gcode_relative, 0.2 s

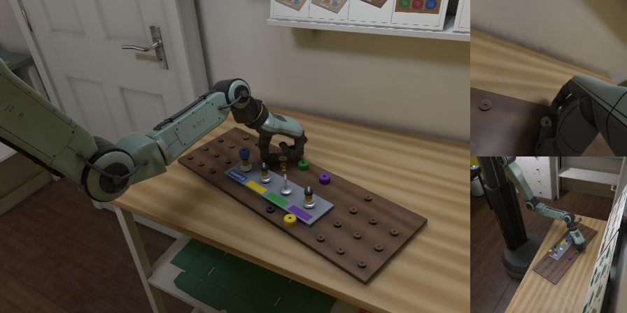R 720 75 822, 0 0 -100, 95 -32 0, 15, tips 22 32 129, 23 81 130, 8 52 89, -14 48 80. Base. Camera 142 -632 1473, 43 70 -57, 80 -58 -12

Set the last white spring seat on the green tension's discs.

G91 G1 X0.2 Y0.3 Z-9.2 A0.0 B0.0 C0.0 S15.5
